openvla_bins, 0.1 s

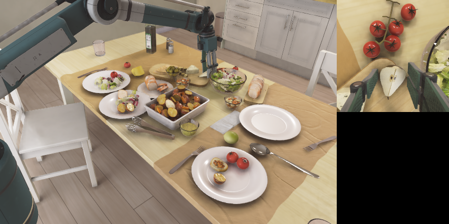R 233 -240 1556, 11 85 51, 41 43 -80, 68. Camera 756, 0 -82 -58

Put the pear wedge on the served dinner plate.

128 128 128 128 128 128 80
